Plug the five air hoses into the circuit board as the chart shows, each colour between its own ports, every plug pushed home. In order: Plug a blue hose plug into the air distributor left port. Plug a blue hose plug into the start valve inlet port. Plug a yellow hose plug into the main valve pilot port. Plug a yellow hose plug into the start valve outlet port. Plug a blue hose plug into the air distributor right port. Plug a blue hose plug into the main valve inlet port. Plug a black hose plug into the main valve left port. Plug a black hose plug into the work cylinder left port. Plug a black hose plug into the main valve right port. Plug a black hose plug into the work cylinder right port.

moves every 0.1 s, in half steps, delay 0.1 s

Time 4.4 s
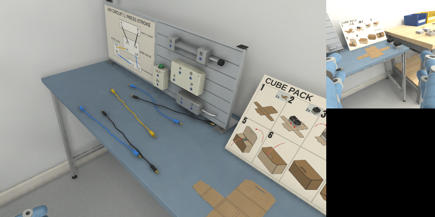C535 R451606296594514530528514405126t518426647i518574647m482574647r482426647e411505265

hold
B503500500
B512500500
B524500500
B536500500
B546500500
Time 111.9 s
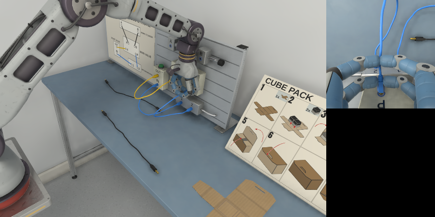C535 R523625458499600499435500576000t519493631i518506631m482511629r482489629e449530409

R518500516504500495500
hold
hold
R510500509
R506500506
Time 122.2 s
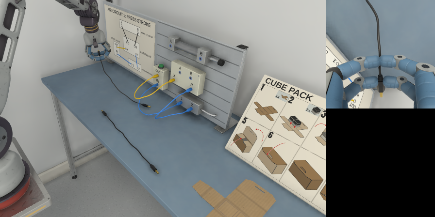C535 R427617526508596525405515474000t518493631i518505631m482511629r482488629e401519429

R478396489537522503500
R478396489534520506500
R480394490529520509500
R483396486522520511500
R500406475515522511500
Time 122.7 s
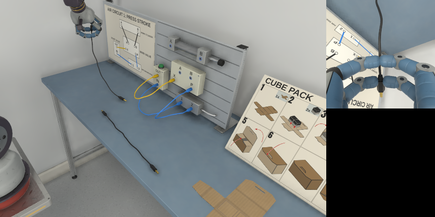C535 R422590524512586550401516496000t518493631i518506631m482511629r482488629e394505405

R521420460510522509500
R549464450504524508500i500467468
R570508444500524506500
R581534442500524506500
R581540442501526504500
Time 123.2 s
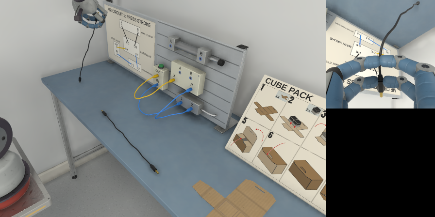C535 R433577512517583554402507521000t518493631i518506631m482511629r482488629e393500392

R581544443499526504500
R580546445494524505500
R580544445489524509500
R581544443484526512500
R581540443479526514500
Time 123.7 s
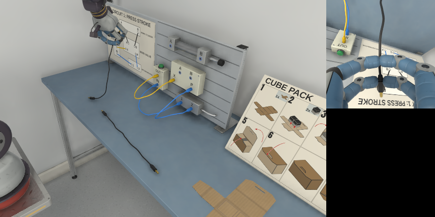C535 R455589496523587544410502543000t518493631i518506631m482511629r482488629e397500389

R581542443476524518500
R582542444473524519500
R582542444471524520500
R582540444473522521500
R582540444475522519500
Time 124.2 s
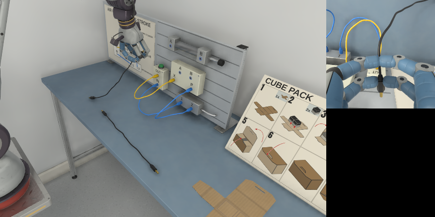C535 R477601479513597518422499563000t518494631i518505631m482511629r482488629e410505398

R582542446478520518500i500468469
R583540450481518515500
R578536459486514512500
R567530473491510508500
R554522494497508503500
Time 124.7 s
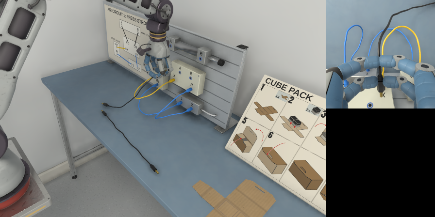C535 R498611465499600500433500574000t518493631i518505631m482511629r482488629e429515406

R539512508t501523480
R522506509
hold
R499500502
hold
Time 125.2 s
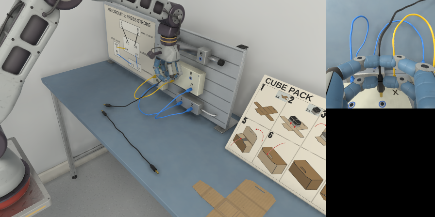C535 R506613466499600499435500576000t519494631i518505631m482511629r482488629e437520409

hold
hold
R505500504497500501500
R510500509
R513500512
R513498512499500502500
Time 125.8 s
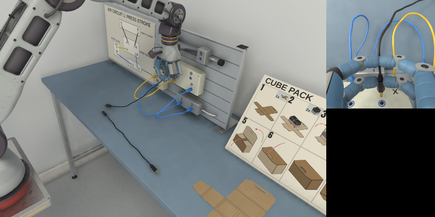C535 R506613467498600498435500576000t519494631i518505631m482511629r482488629e438522410

R512500510
R508500507
R506500506
R505502506
R505500504
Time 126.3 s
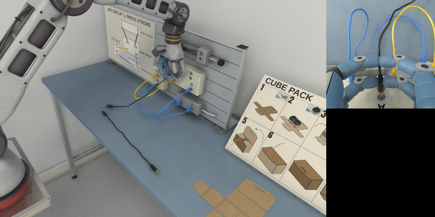C535 R509613469497600498435500576000t519494631i518505631m482511629r482488629e440525412

R505498504
hold
hold
hold
R506500506
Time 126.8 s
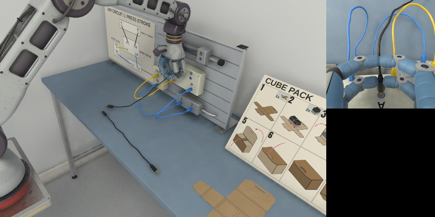C535 R510613470497600498435500576000t519494631i518505631m482511629r482488629e441525413

R513500512
R516500516501500498500
R515500513503500497500
R515500513504500495500
R515500513504500495500
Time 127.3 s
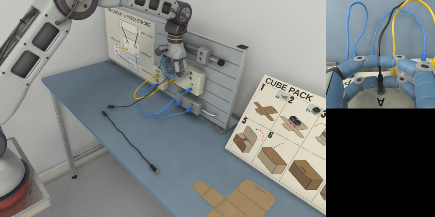C535 R512613472498600499435500576000t519494631i518505631m482511629r482488629e442527414

R510500509
Rr500531474
R506500506
R501500503
hold
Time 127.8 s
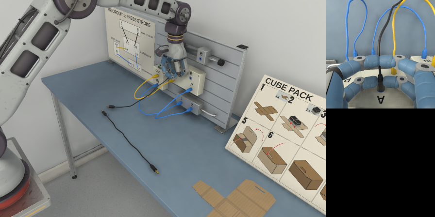C535 R513613472500600500435500576000t519493631i518505631m482511629r482488629e442527413

hold
R500500500
Rt500517485i500475477m500476481r500525481
Rt500500496i500496492m500493494r500508494
Rt500485500i500516499m500510500r500490500
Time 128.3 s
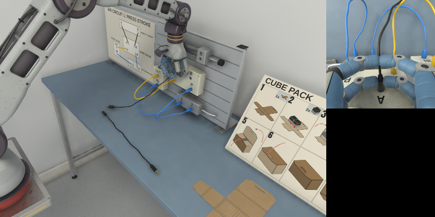C535 R513613472500600500435500576000t519493631i518505631m482511629r482488629e442526413

R500500500t499482500i500521500m500515501r500486501
R498496499t499481502i500523502m500517502r500484502
R496478499500506500500t500492501i500511502m500510502r500491502
R494462498503514499500m500503501r500498501
R482460490508528494500t500502499i500499500r500501500
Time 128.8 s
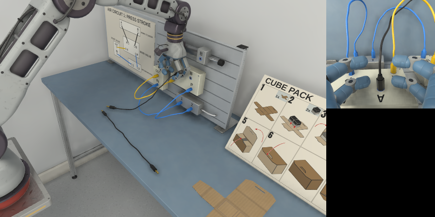C535 R512612472500600500437500577037t518473631i518526630m482526630r482474631e441526413

R470470482511540491500t500502499m500499500
R464484480516546488500m500499500
R463498484519546487500
R461506492523546488500
R463512499524546489500
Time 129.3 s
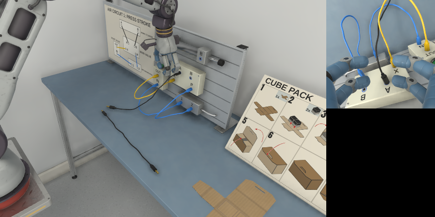C535 R506605469510599508464496593034t518475630i518526631m482526631r482475631e429514404

R466514502526544489500
R467514506528544492500
R470516508530544497500
R472516508530544499500
R474514511531544501500
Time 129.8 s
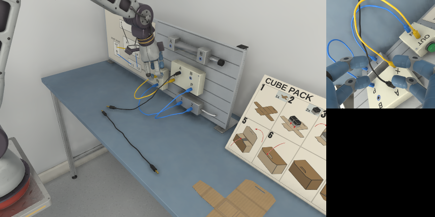C535 R496609470528593525509471595034t518475630i518526631m482525631r482475631e417506396

R474514511530542503500
R474514509532542506500
R476514511531542510500
R478514510529542513500
R478512510528542517500
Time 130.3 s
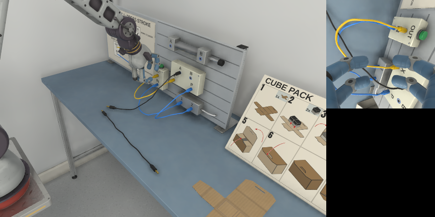C535 R489613473538585537546448572034t518475630i518526631m482525631r482475631e412504394

R477512507525542520500
R481512509521540521500
R488508505513524512500
R496502501505508504500
hold
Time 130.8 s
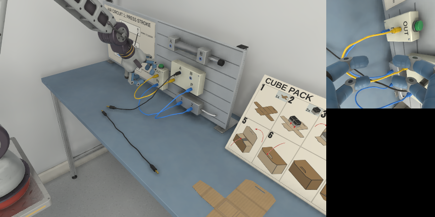C535 R485616475539583540574446540034t518475630i518526631m482525631r482475631e411504395

hold
R492506504507518511500
R485512508516536524500
R481514507519542527500
R482512505517542526500
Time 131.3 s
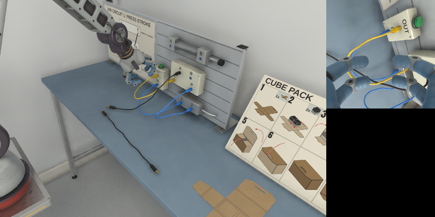C535 R483617476537584540583451525034t518475630i518526631m482525631r482475631e411504395

R482512505517544526500
R482514505517544526500
R482516503517542526500
R482516503515544526500
R480518502513544527500
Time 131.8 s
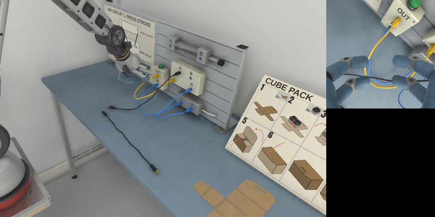C535 R478621477533586539594472481034t518475630i518526631m482525631r482475631e411504397

R480518502510544528500
R483518501506544527500
R481518500504544526500
R480520502502546528500
R480520502497546529500
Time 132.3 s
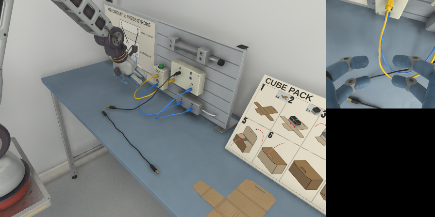C535 R472626477527591533581497441034t518475630i518526631m482525631r482475631e411506400

R479522500496546526500
R477522499495546524500
R475524499491546522500
R475524499489548522500
R473524500490548520500
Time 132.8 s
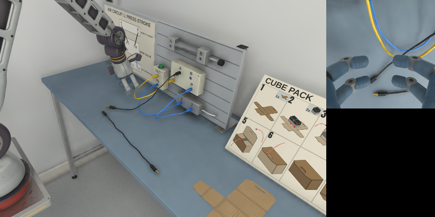C535 R466632477517597519546509412034t518475630i518526631m482525631r482475631e413509406

R471526499490548518500
R469528499489550513500
R467530498490550512500
R469530499491544508500
R471532499494536506500
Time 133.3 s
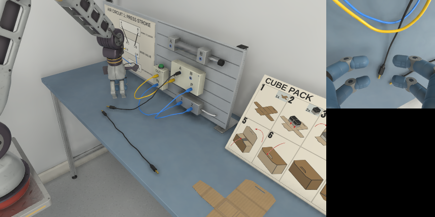C535 R458638476508600504505504400034t518475630i518526631m482525631r482475631e415513414

R479532500497528503500
R488530498499520502500
R496516501
R500504500500502500500
R500500500
